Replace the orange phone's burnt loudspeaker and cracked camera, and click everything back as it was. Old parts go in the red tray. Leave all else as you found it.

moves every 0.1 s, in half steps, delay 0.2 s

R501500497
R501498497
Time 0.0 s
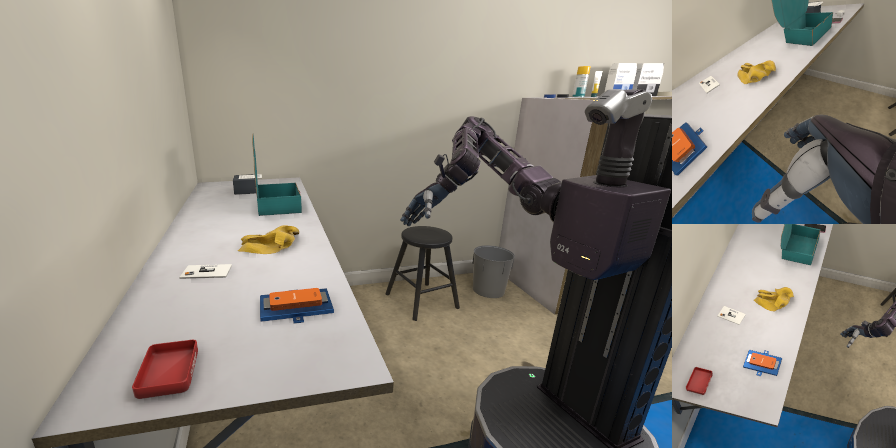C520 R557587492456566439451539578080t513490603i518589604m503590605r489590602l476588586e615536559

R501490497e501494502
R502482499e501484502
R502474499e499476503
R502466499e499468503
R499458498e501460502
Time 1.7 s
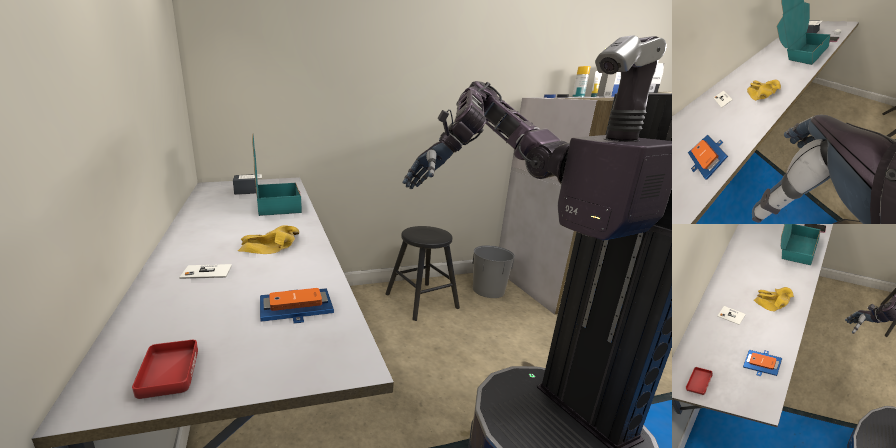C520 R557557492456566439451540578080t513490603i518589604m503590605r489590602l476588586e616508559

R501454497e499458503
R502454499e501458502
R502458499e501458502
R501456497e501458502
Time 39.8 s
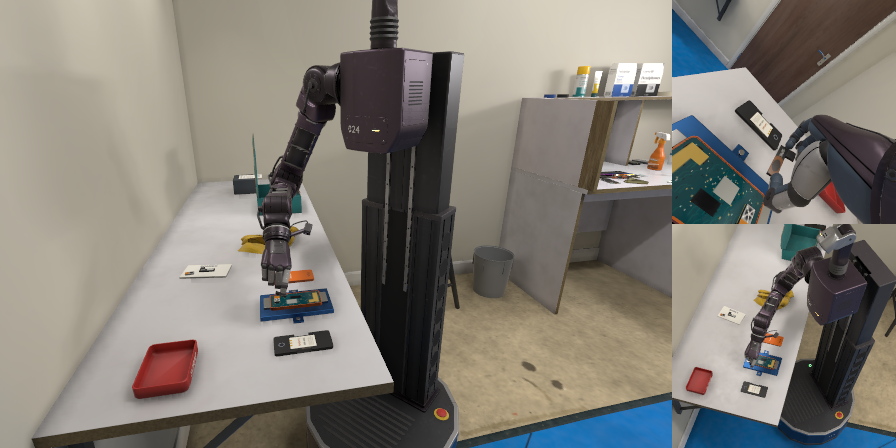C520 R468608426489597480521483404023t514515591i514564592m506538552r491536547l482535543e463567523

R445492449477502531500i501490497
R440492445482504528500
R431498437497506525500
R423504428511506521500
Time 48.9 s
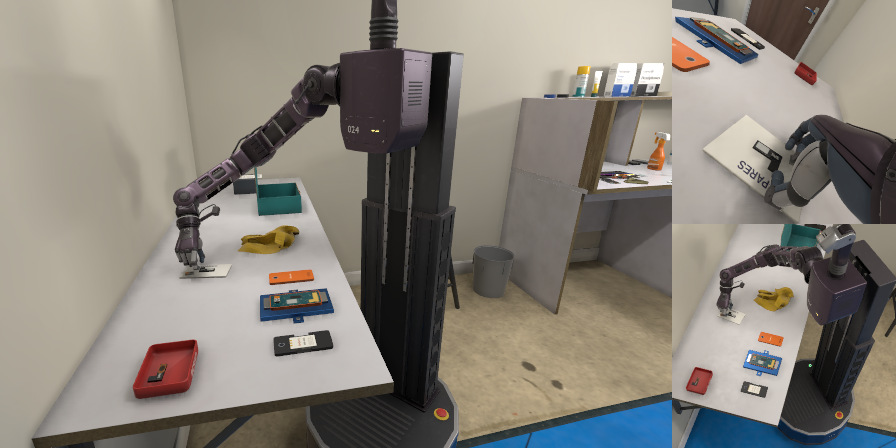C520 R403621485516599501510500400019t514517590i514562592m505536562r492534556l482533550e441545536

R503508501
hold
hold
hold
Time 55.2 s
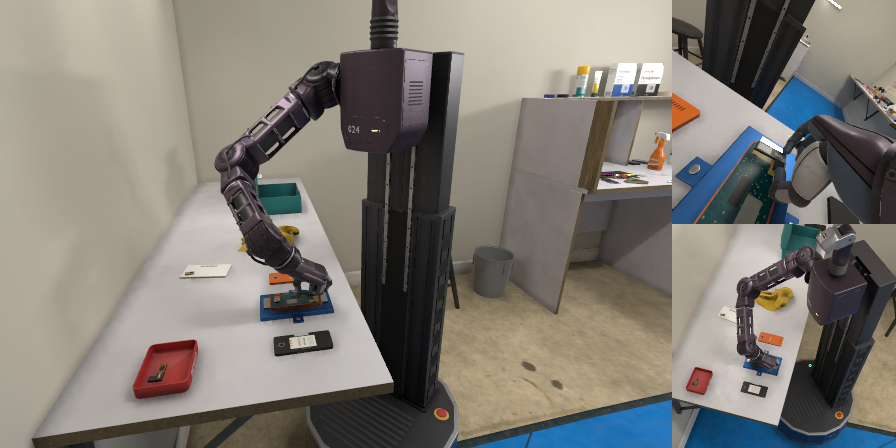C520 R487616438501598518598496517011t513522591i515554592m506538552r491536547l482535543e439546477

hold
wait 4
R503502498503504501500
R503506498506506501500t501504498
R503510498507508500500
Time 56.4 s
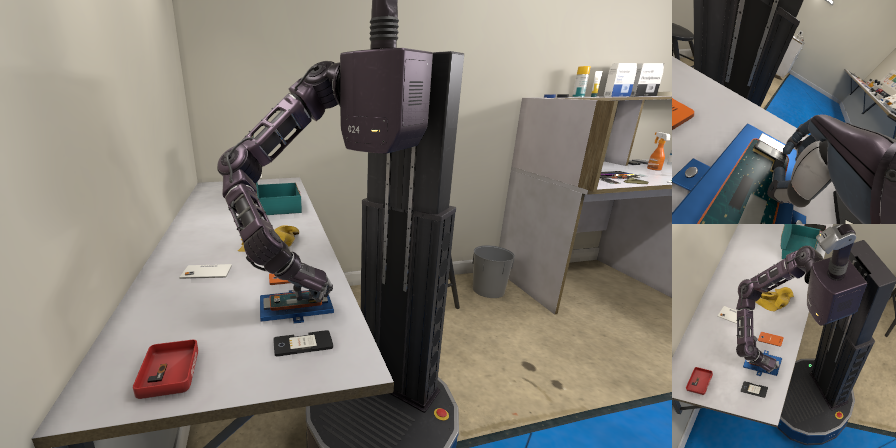C520 R487619438501598522599496511011t513522591i515554592m506538552r491536547l482535543e441547476

Rt500499500i500501500
Rt499496500i499503500
Rt499494501i499506500
Rt500496500i499506500m500499504r500499503l501498502
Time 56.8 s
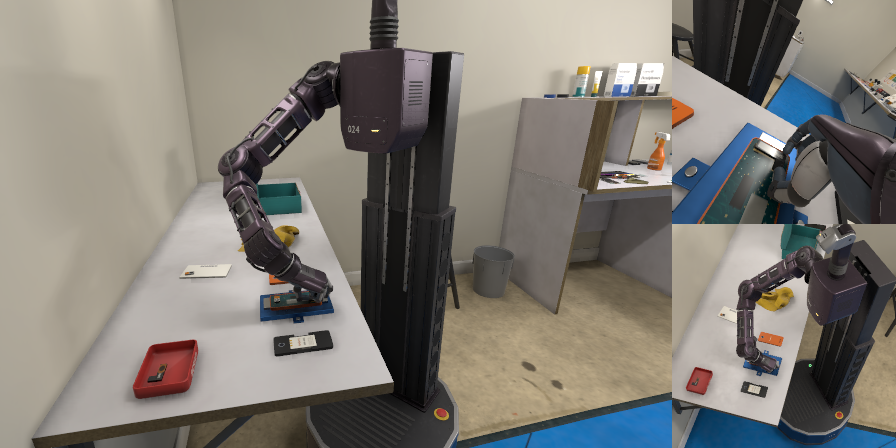C520 R487619438502597522599496511012t513522591i515554592m506538552r491536547l482535543e441547476

Rm500498506l500498505
Rt501501499m500499507r500498506l500499503
Rm500500506r500500504l500500502
Rr500500503l501500501
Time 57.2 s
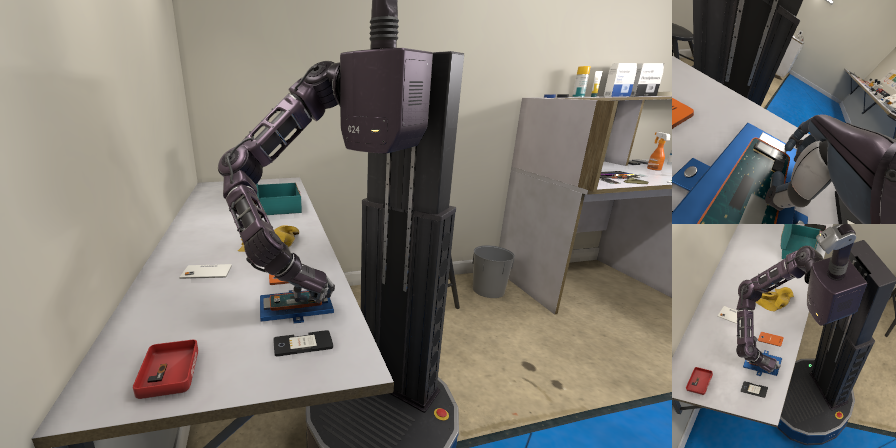C520 R488619438502597522599496511019t513517591i514561592m506537557r491535549l482533546e441547476

Rr500500502
R502496499m500500501l500500501
R502492499r500500502l500500501
R498490497l500500501
R495488496r500500501l500500501
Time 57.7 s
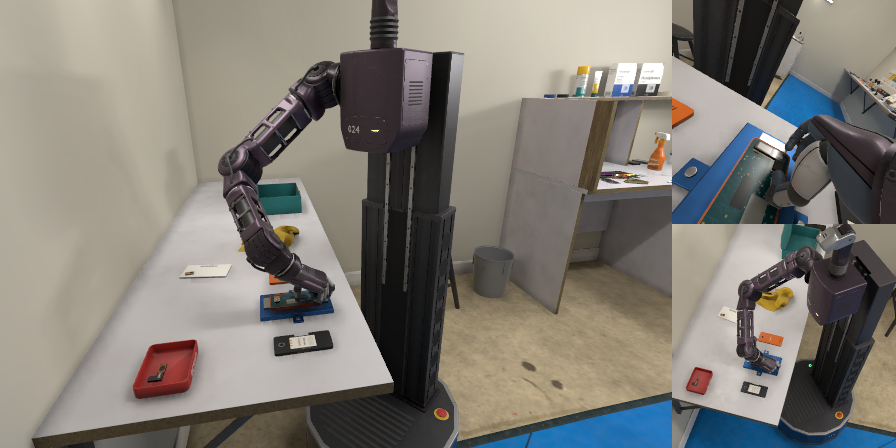C520 R487619438502597522599496511018t514518591i514561592m506537562r491534554l482533547e441547476

R491488494r500499501l500500501
R491490494l501500501
R495494496l501500501
hold
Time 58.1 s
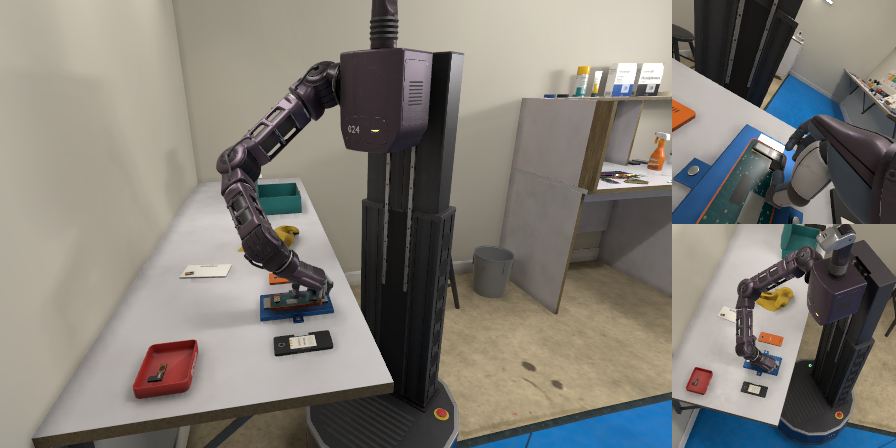C520 R486617437502598522599496511018t514518591i514561592m506537562r491534555l481533549e440546476

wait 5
R503500501
hold
hold
hold
R495502508495498510500
R489504516491498520500
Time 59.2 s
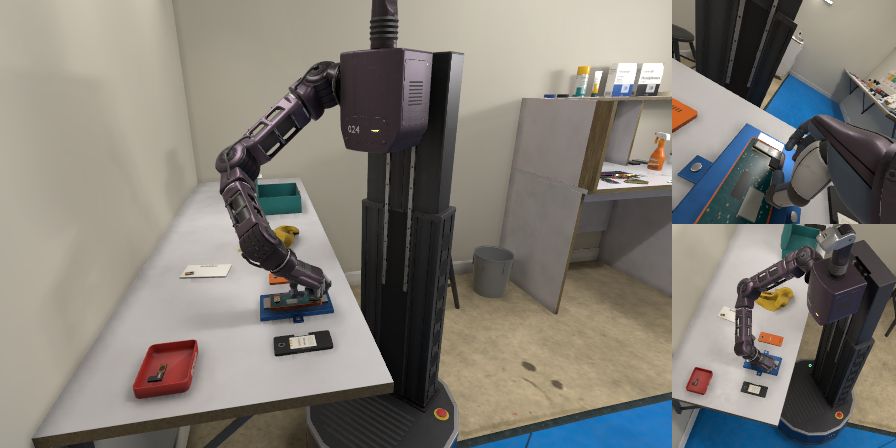C520 R485616437502598522599496511018t514518591i514561592m506537562r491533556l482533550e440546476

R488504522489496523500
R489506521489496521500
R493508511492498514500
R498510504
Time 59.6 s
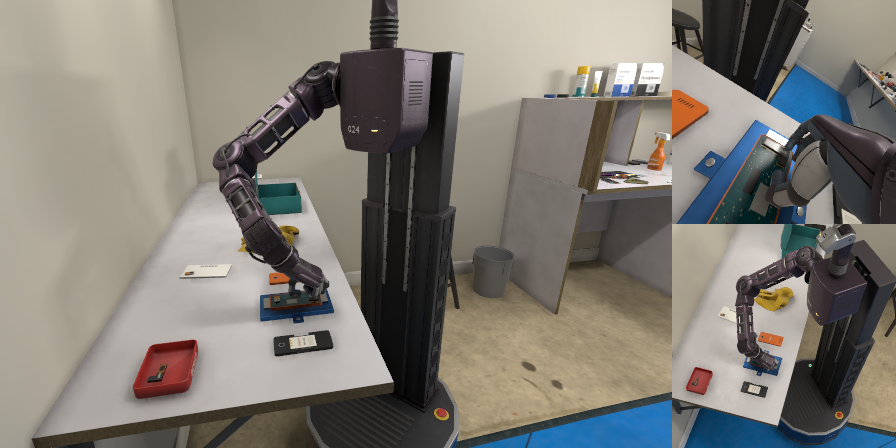C520 R483617440491598517599507513018t514518591i514561592m506537562r491533556l482533550e437544479

R502508499
R502508499
R500510500
R500512500
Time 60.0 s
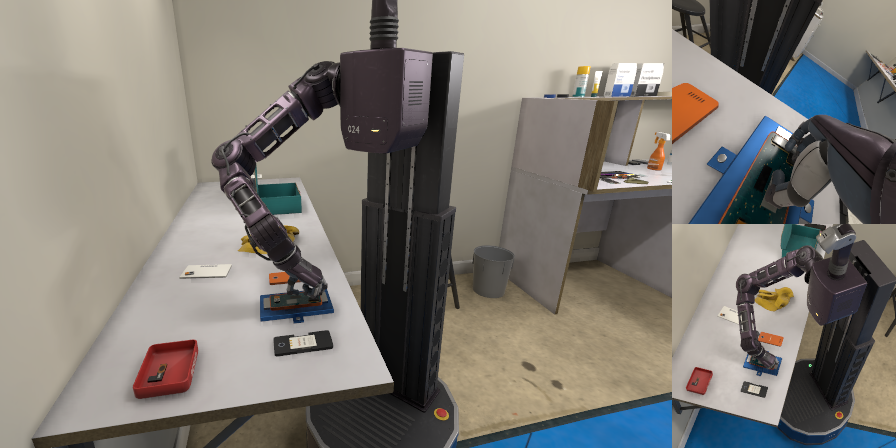C520 R482619441485598514598513513017t514518591i514560591m506537562r491533556l482533550e437544480

R500514500
R498514501
R498516501i499503503
R498518501i499504504
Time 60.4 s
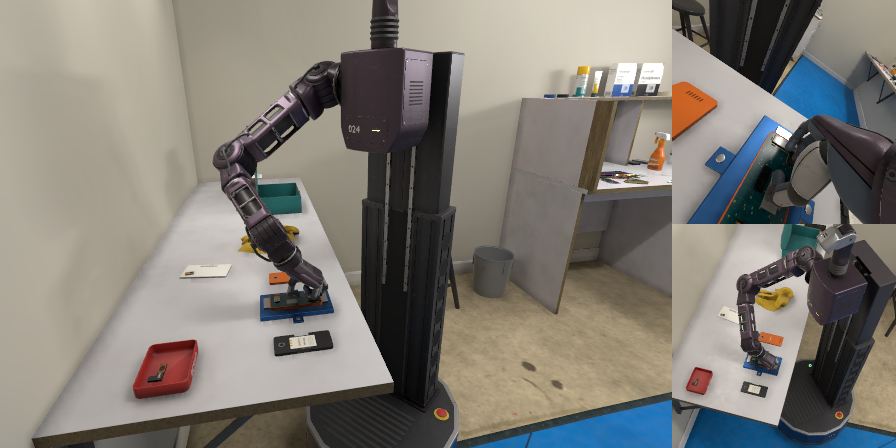C520 R482619441485598513598513513017t514518591i514559589m506537562r491533556l482533550e437544480

Ri499505505
R496516500i498506506
Ri498507507
Ri498508507
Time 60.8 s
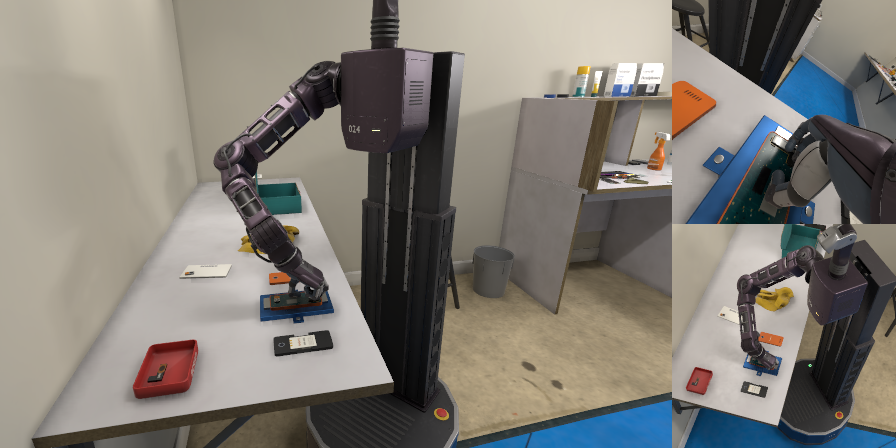C520 R483620441486598513598512513016t514518591i515557588m506537562r491533556l482533550e437545480

Ri497509507
R496520500i497510507
R496522500i497511508
R496522500
Ri497512508
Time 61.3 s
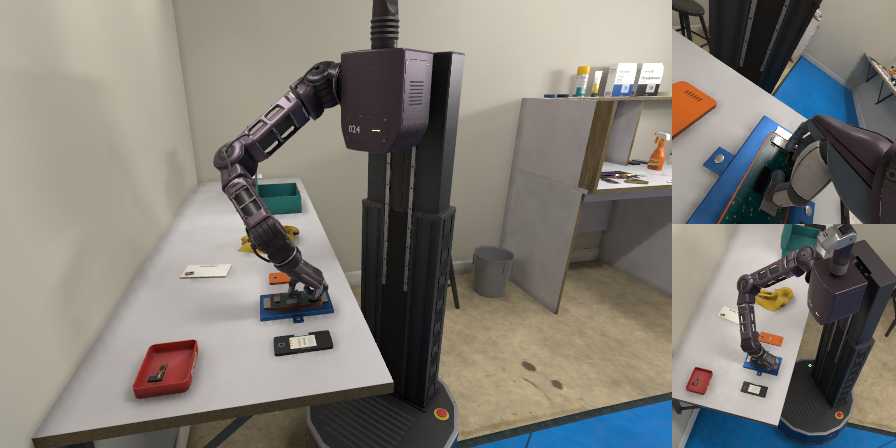C520 R483620441486598513598512513016t514518591i515558589m506537562r491533556l482533550e437545480

Ri497512507
Ri497513507
hold
R496520500i496514507
R496518500
R496514500
R497512499i496514506
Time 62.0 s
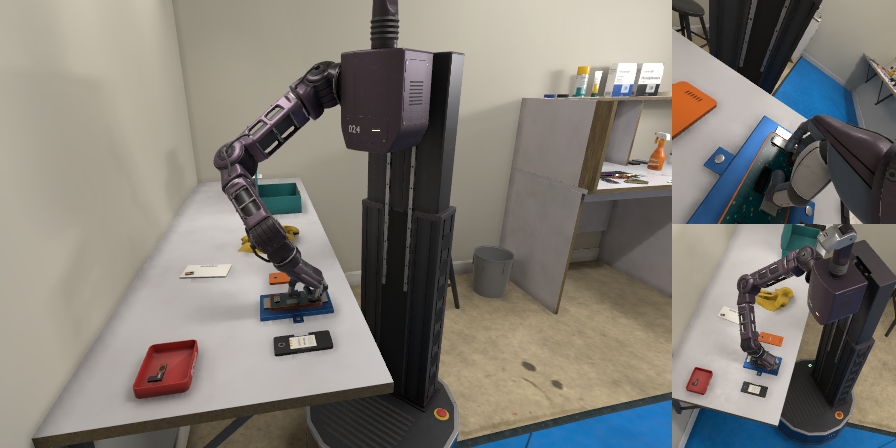C520 R482619441487598513598511513016t514518591i514558590m506537562r491533556l482533550e437545480

R498508501i497514505
R500506500500500504500
R502502499i497513504
R503498501
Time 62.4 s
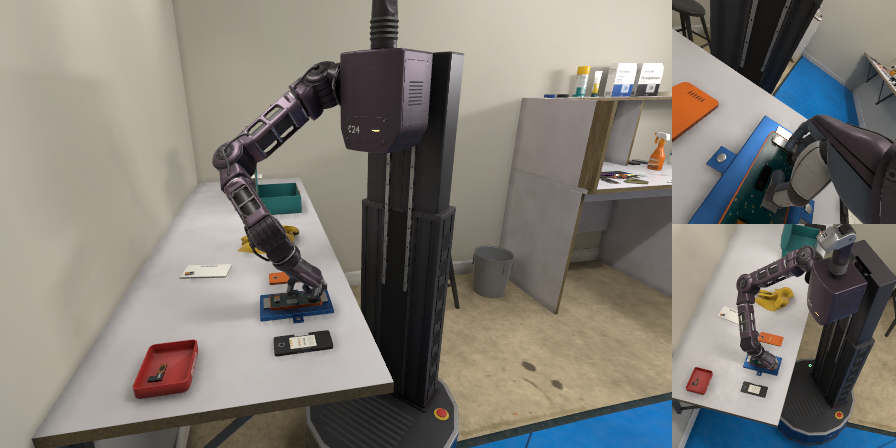C520 R482619441486598513598512513018t514518591i514561592m506537562r491533556l482533550e437544480

R503488501
R503482501501504502500i498509502
R494482499500516500500i499502500e486486511
R487488498499528498500i501491497
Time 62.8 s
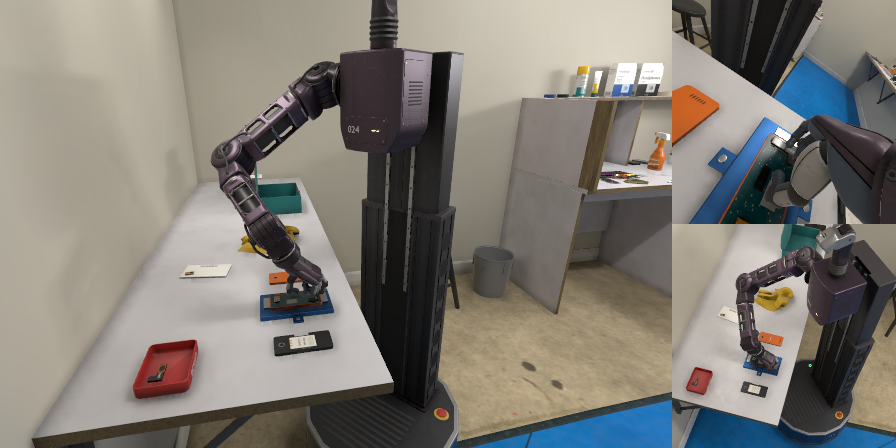C520 R482617441485598514598513513023t514518591i512571596m506537562r491533556l482533550e436544481

R484494501498536497500i502489496
R484496501498540497500
R483498499496540498500i501496498
R483498499496540498500
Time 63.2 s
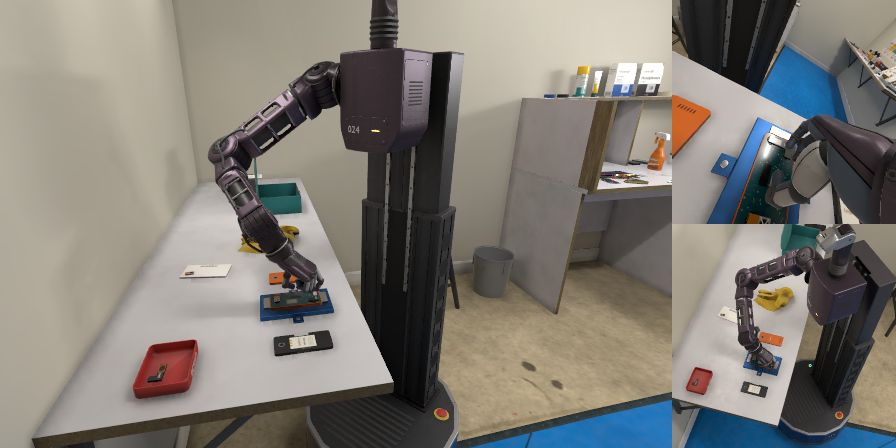C520 R479615441489598516599512493019t514518591i513563593m506537562r491533556l482533550e433542485

R481498500498540497500
R481498500498540497500
R481498500498540497500
R484498501498540497500
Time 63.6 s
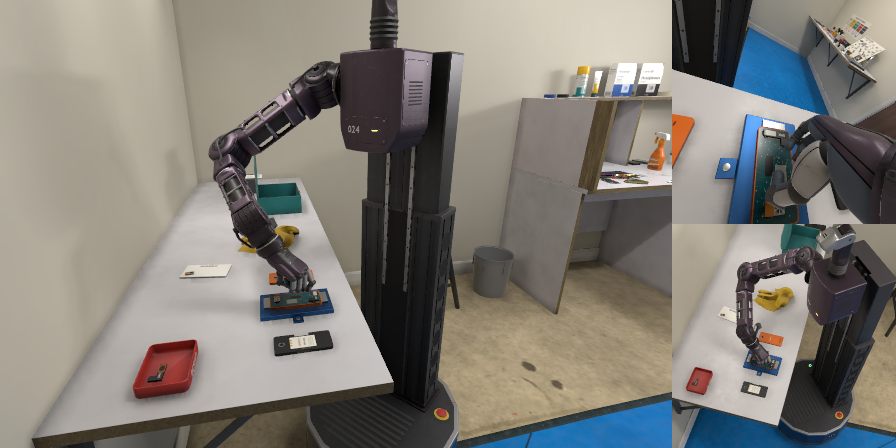C520 R475614441496599516593509465018t514518591i514561592m506537562r491533556l482533550e431541493

R482498502496540498500
R482498502496540498500
R481498500498540497500
R481498500498540497500
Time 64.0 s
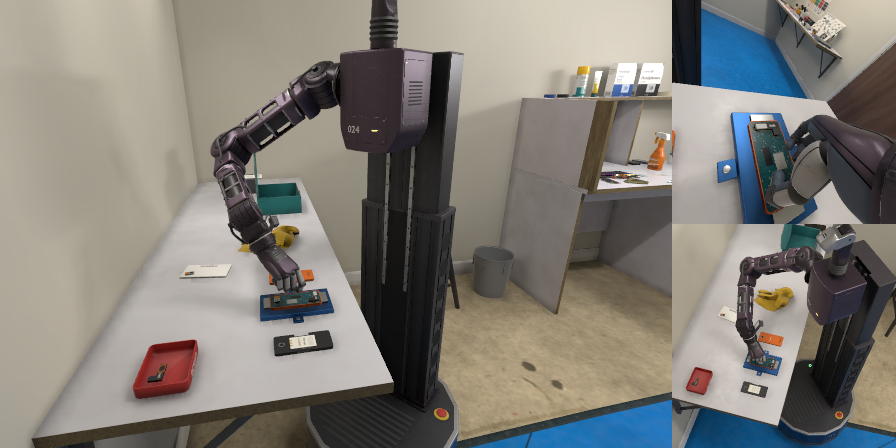C520 R471614441503599514580507440018t514518591i514561592m506537562r491533556l482533550e430540502

R483498499498540497500
R484498501498540497500
R484498501496540498500
R484498501496540498500
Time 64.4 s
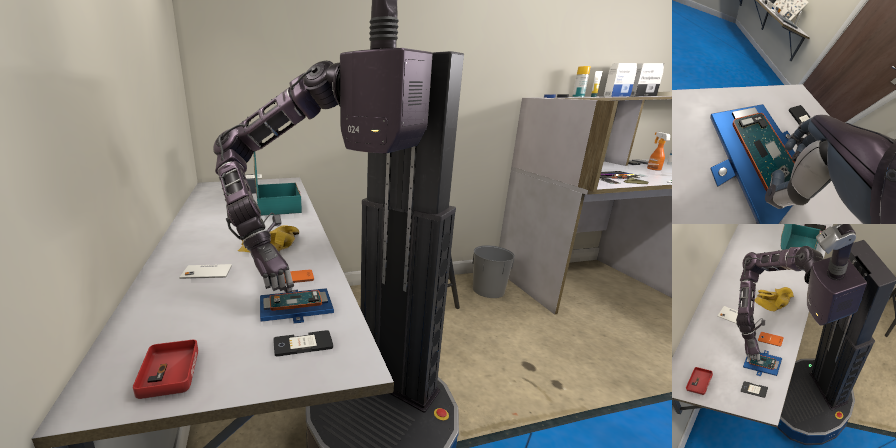C520 R467613441509599511559504419018t514518591i514561592m506537562r491533556l482533550e429540509

R482498502499540498500
R482498502498540497500
R484502501498534497500
R490506499499526498500
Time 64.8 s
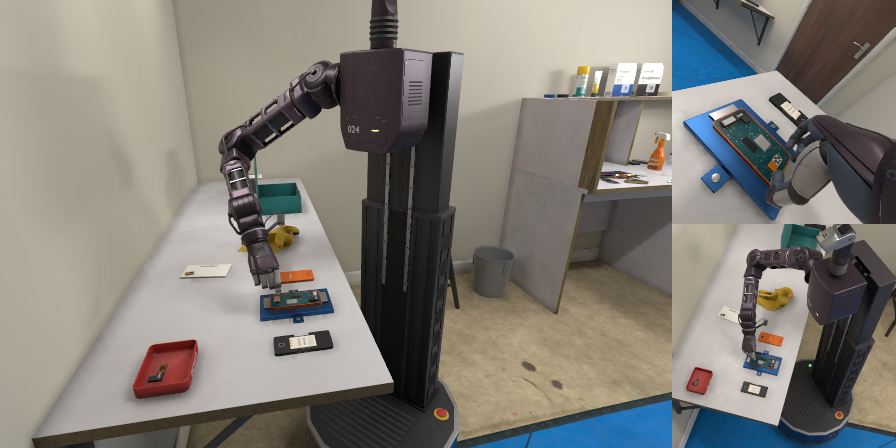C520 R464613441513599507534502406018t514518591i514561592m506537562r491533556l482533550e431540516

R496508498500514500500
R500510500500506500500
hold
hold
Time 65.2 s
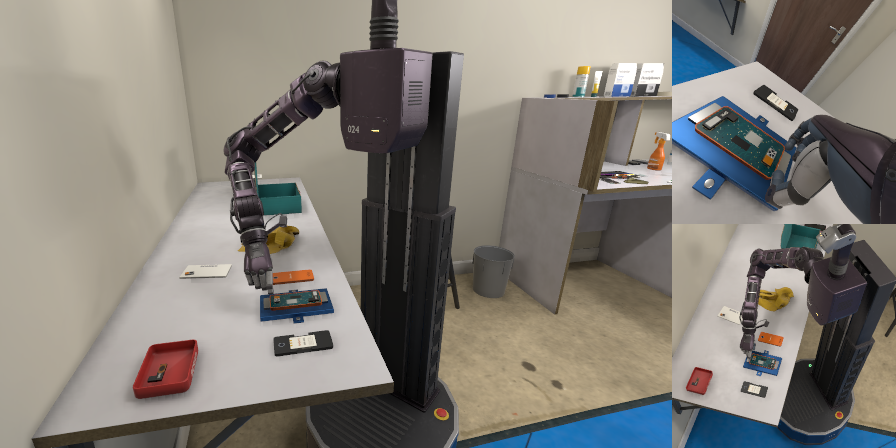C520 R461614441516599503519500402018t514518591i514561592m506537562r491533556l482533550e433542520

hold
R509506495
R513514490
R515518486
R515518486498500501500
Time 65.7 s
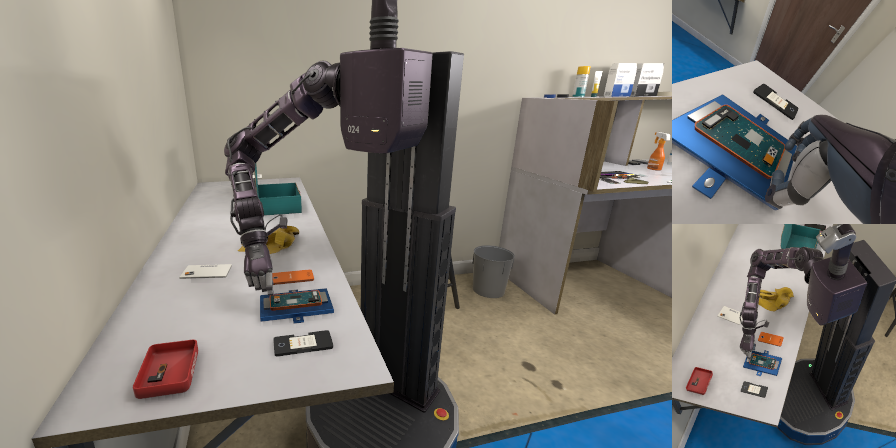C520 R462615441516599503519500402018t514518591i514561592m506537562r491533556l482533550e433543520

R511516491
R505514497
R502510499
R502508499
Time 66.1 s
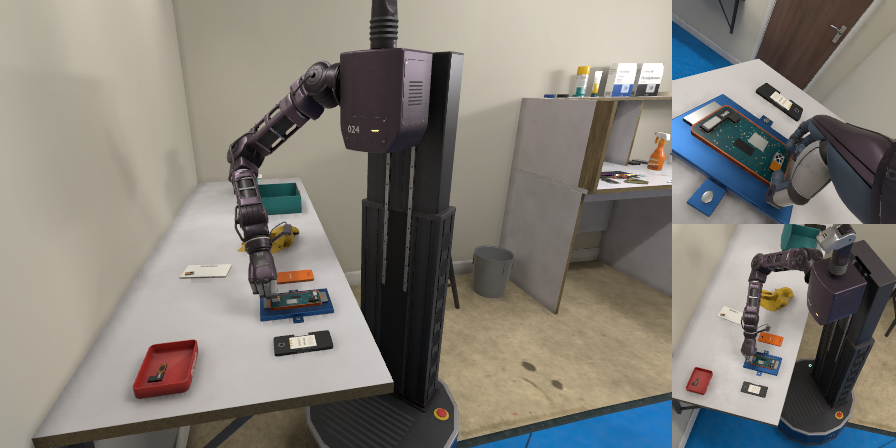C520 R464618439515599502519499402018t514518591i514561592m506537562r491533556l482533550e435547518

hold
hold
Rt501503500i501495500
hold
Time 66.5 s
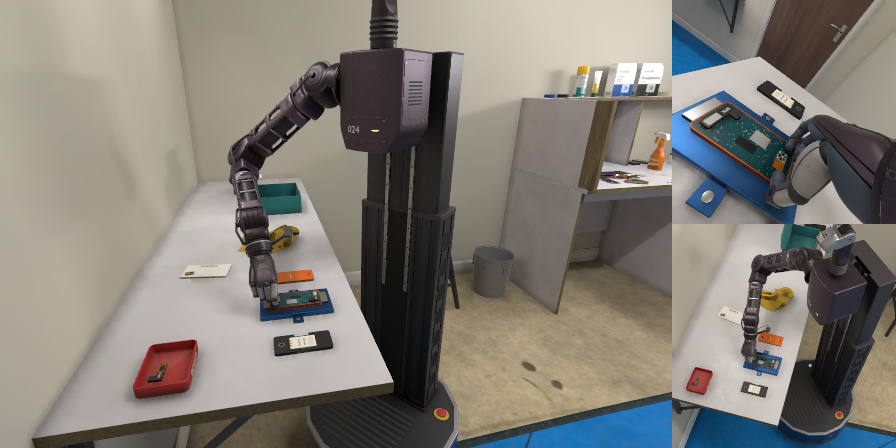C520 R464620439515599502519499402018t514518591i514561592m506537562r491533556l482533550e436547517

Ri500495500
Rt500503500i500495500
Ri500495500
Rt500498500i501495500
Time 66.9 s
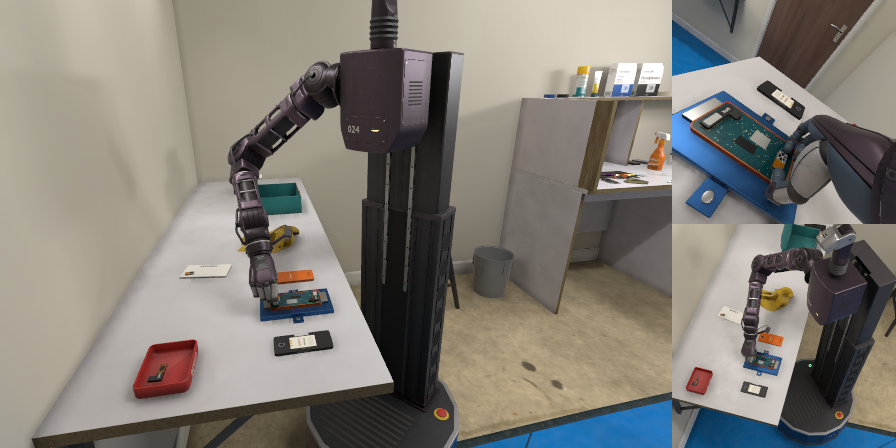C520 R464620439515599502519499402013t514521591i515556592m506537562r491533556l482533550e436547517

Rt500502499i501497499
Rt500503498i501496498m500500499r500500498l500500499
Rt500505498i500495497m500500498
Rl500500498
Ri501494497m500500498r500501498
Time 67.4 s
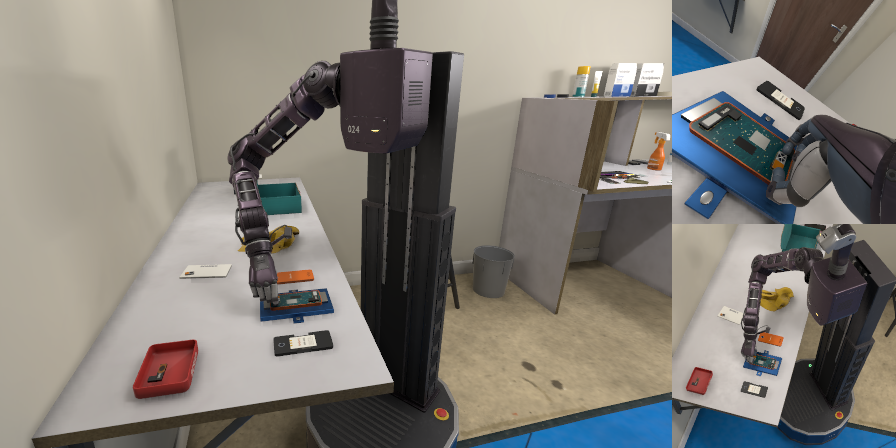C520 R464620438515599502519499402011t514521591i515554592m506537562r491533555l482533549e436547517

Rt500505498i501493497
Ri501492497m500500498r500501498l500500499
Rt501506497
Rt501507497i502491496m500500498r500500498l500501499
hold
Rt501508497i502489495l501501499
Rt501509496m500500499r500501499
hold
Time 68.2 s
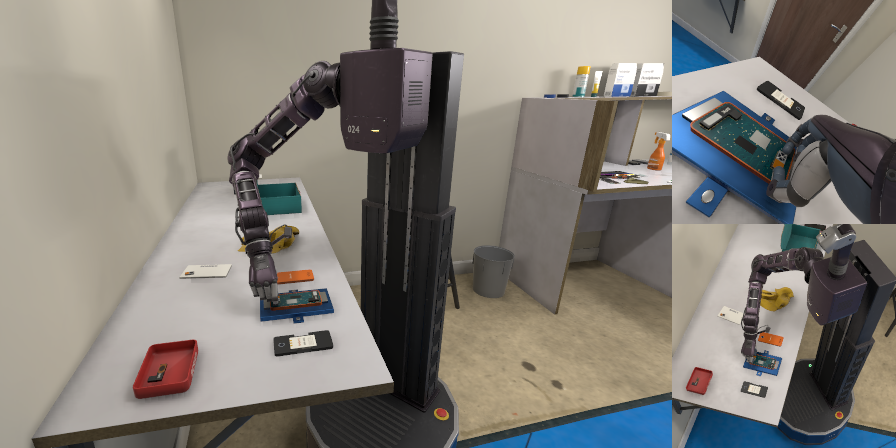C520 R464620439515599502519499402011t515522591i515554592m506537557r492534551l482534546e436547517

Rt500511496i502488494m500500499r500501499l500500499
hold
Rt501512495i503486493m500500499r500500499l500500499
hold
Rt501513494i503485492m500500498r500500499l500500499
Rt500514493r500501499
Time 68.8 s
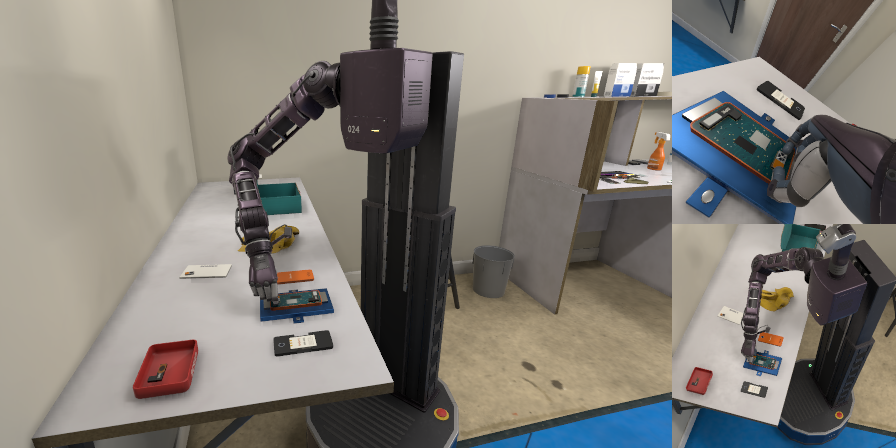C520 R464620439515599502519499402010t515522591i516554592m506537556r492535550l482534545e436547517

hold
Rt500516492i497484490m500501499r500501499l500501499
hold
hold
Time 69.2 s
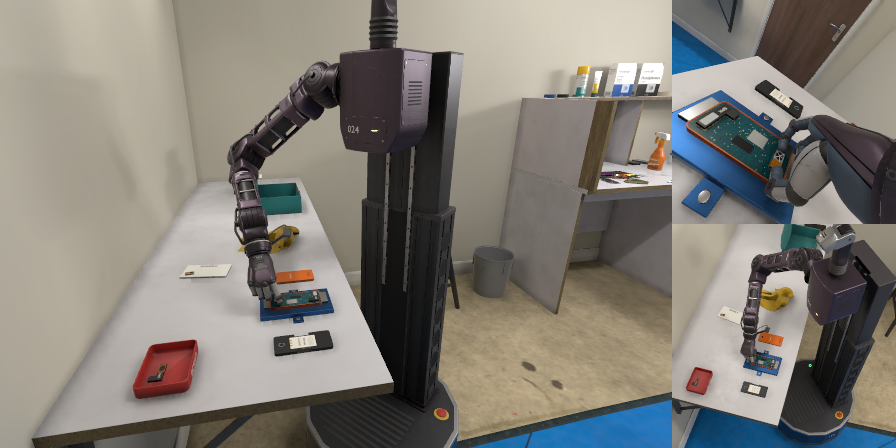C520 R464620438515599502518499402011t517522591i522553593m506537554r492536549l482534544e436547517

R499502498501498502500
R497500499
R497496499
R497494499t504517491m500500499r500500499l500500499e493492500
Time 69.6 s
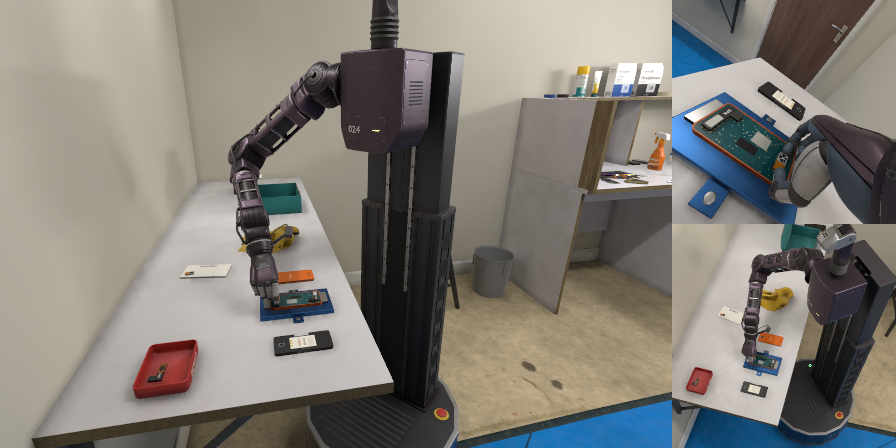C520 R465620439515599503519500402011t513522591i515554592m506538553r492536548l482535543e436547517

R499490498
R501486497
R502482499
R502482499
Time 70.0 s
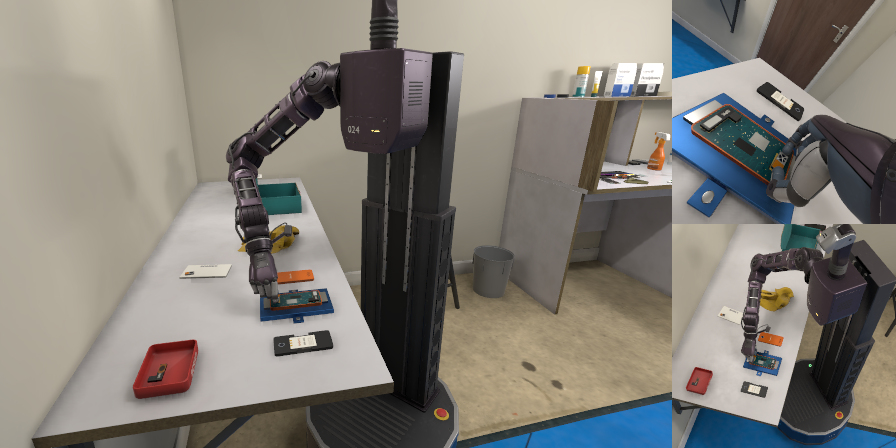C520 R464618439515599503519500402011t515522592i515554592m506538553r492536547l481535543e435546517

R502486499
hold
hold
hold
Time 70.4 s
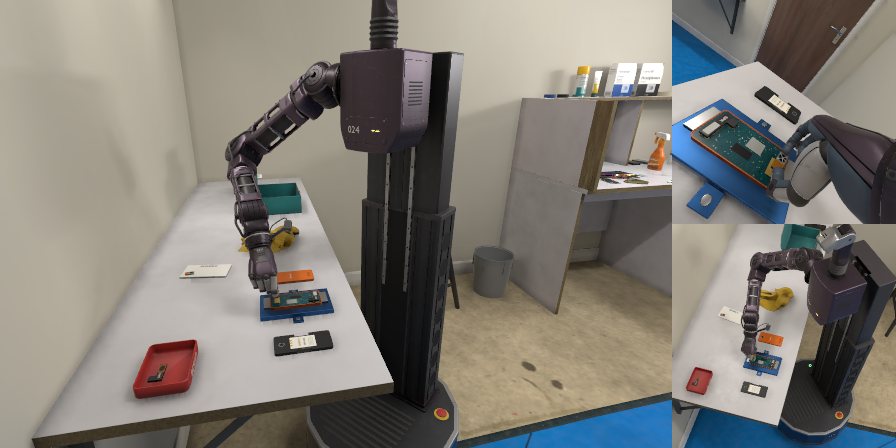C520 R464615439515599503519500402011t515522592i515554592m506538553r492536547l481535543e434545518

R492486486498500501500t502514493i503486493
R480474472498500504500t501513493i502488494
R469470453491500512500t501511494i502489495
R462472441485500521500t501510495i501490495
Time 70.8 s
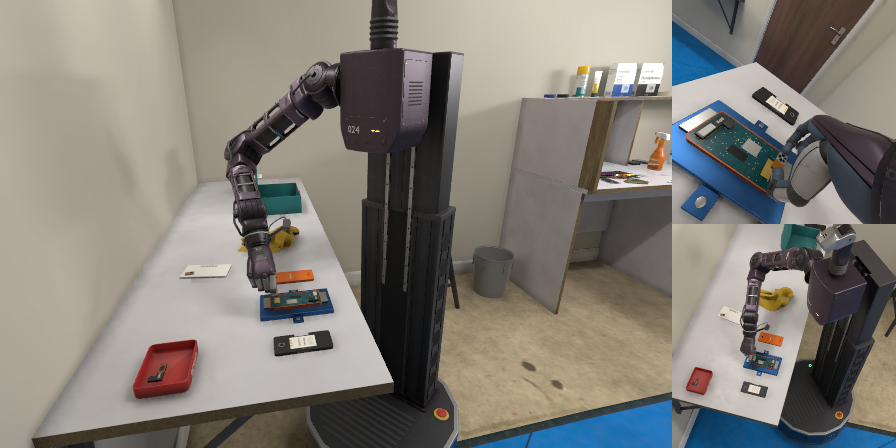C520 R463613437514599502519499402011t515522592i516554592m506538553r492536547l481535543e434545517

R457476437477500528500t501509495i502491495
R458480439475502532500i501491496
R460484438476502534500t501508496
R458486436478502532500i501492496
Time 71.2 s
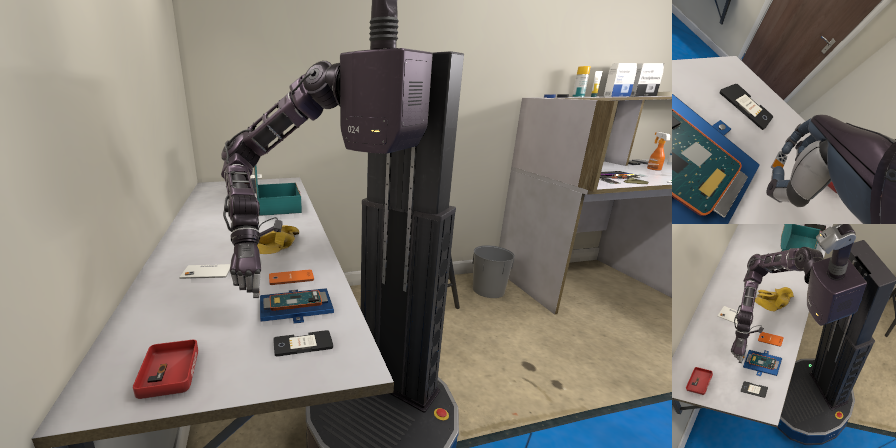C520 R454608425499600490520491402011t515522591i516554593m506538553r492536547l481535543e433545513

R456490433483500534500
R453496431490502534500t500507497i501492496
R448502419499504536500
R446508416509506537500
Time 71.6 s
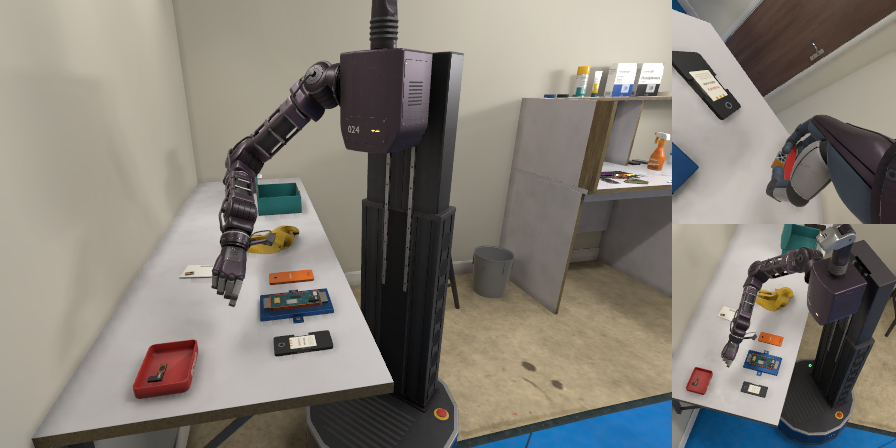C520 R444606411476594477522483404011t515522591i515554593m506538553r492536547l481535543e436550508

R446512411513508537500
R446514416514508534500
R454518429511506526500
R465522447508504516500
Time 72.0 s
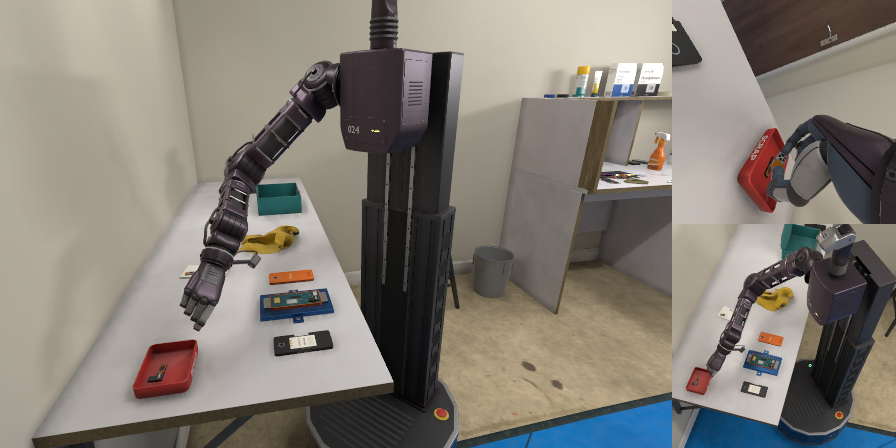C520 R432607394453587484521494402011t515522591i515554593m506538553r492536547l481535543e440552491

R478522464502502508500
R486516478
R495510491
hold
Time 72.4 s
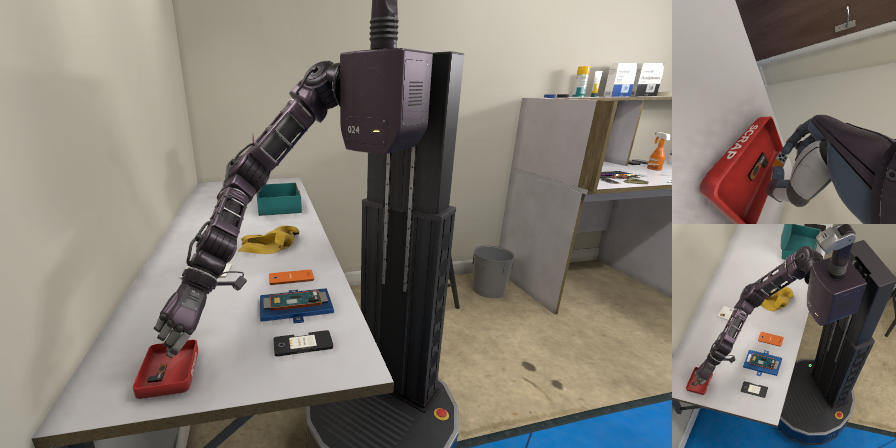C520 R424612384444582489519500402011t515522591i515554593m506538553r492536547l481535543e446551475

hold
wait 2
R503506501
R504518500
R504530500500502500500
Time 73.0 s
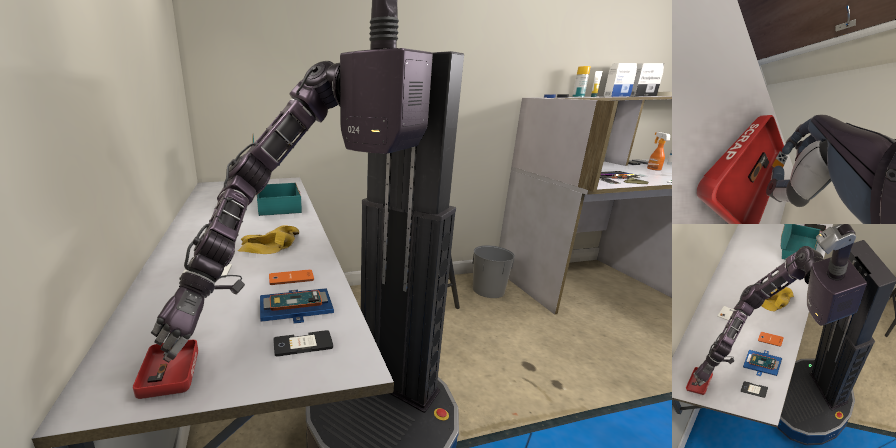C520 R424613384444582489519500402011t515522591i515554593m506538553r492536547l481535543e447551473

R504536500
R503532498501502502500
R503526498
R502516499
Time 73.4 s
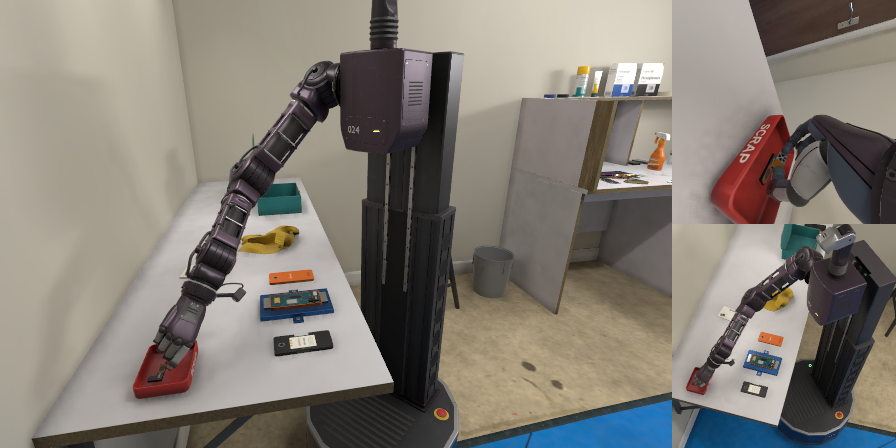C520 R424618384444582490518500402011t515522591i515554593m506538553r492536547l481535543e450553471

R501508502t500505498i501494497
Rt500502499i500498499
Rt500499500i500501500
Rt500496500i500503500
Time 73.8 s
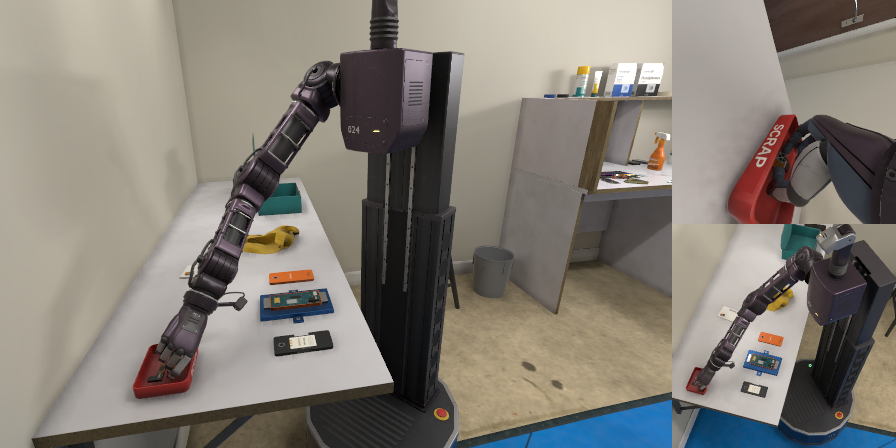C520 R424622384443582490518500402011t515522591i515554593m506538553r492536547l481535543e453554468

Rt500494500i500505500
Rt499496500i499506499m500499504r500498502l501499503
Rt499499500m500500505r500497503l500499503
Ri499502499m500500505r500499504l501498505
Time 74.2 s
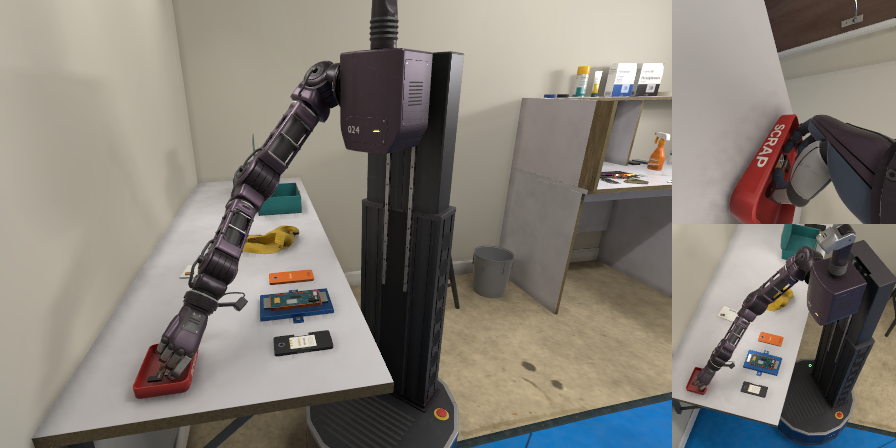C520 R424622384443582490518500402015t515519591i515557593m506538553r492536547l481535543e453554468

Rm500500505r500500503l500499503
Rm500500504r500500502l500500503
R502496499m500499504r500500502l500500501
Rl500500501
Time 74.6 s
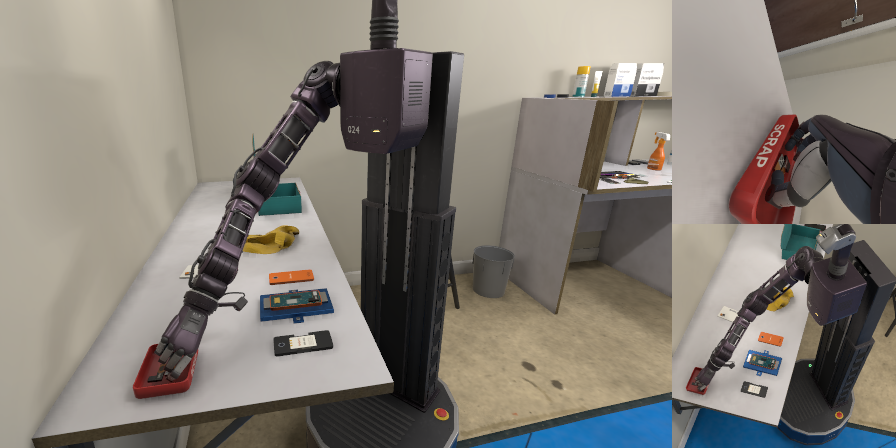C520 R424622384443582490518500402018t514518591i514561592m506537558r492534551l482533547e453554468

Rr500500502l500500501
hold
Rr500500502l501500501
R504496500r500500502l501499501
R507486500
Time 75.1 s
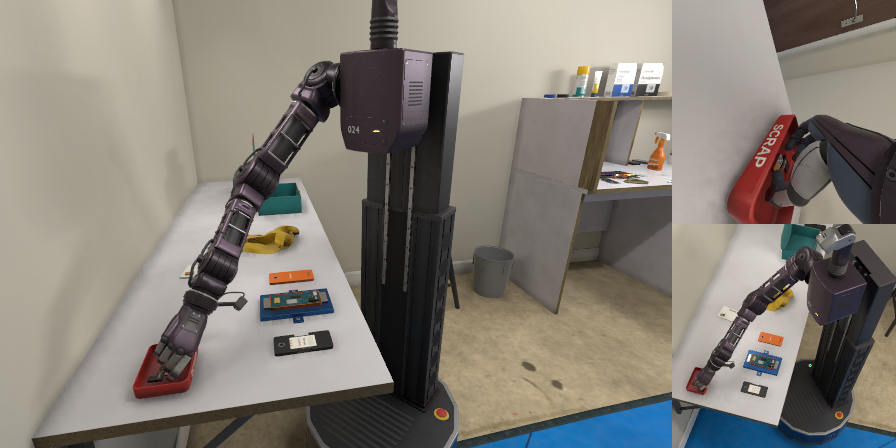C520 R424622384443582490518500402018t514518591i514561592m506536562r492534554l481533549e453554468

R511474503
R512458509e472492527
R510450517502502499500e463488535
R498456543506504499500
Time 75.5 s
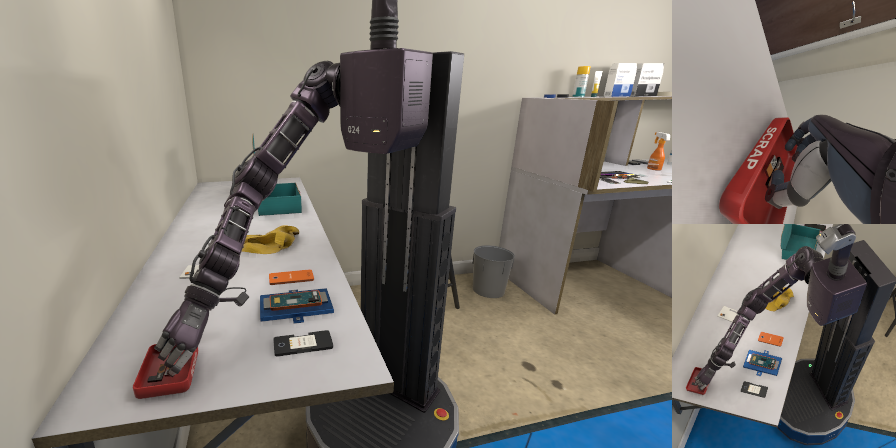C520 R425618384443582490518500402018t514518591i514561592m506536562r492534555l482533550e451554470

R486468572510504496500t501504500i501496500
R473478594512504497500t500503499i500497499
R469482602512504497500t500504500i500496500
R466484605514506496500t500501499i500498499
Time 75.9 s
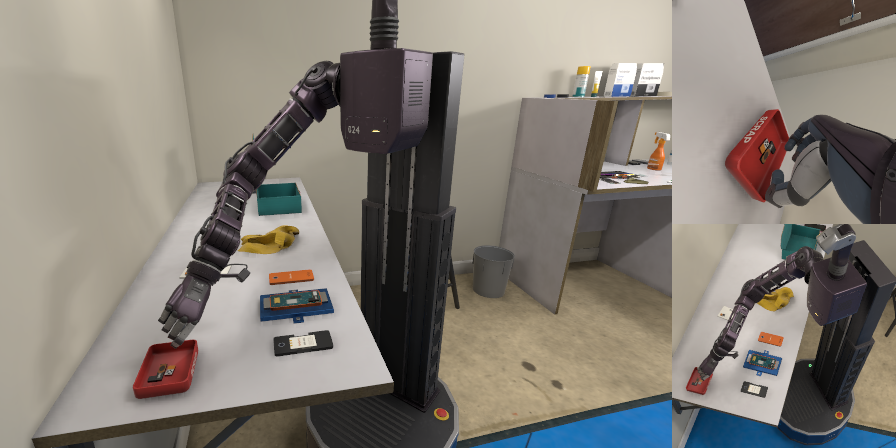C520 R424610394445583495516504401015t514520591i514559592m506536562r492534555l482533550e443551481

R466484605516506495500t500501500i500499500
R467486607516506495500t500500499i500498499
R466486605514506496500t500501500i500500501
R465490604510504489500i500498500
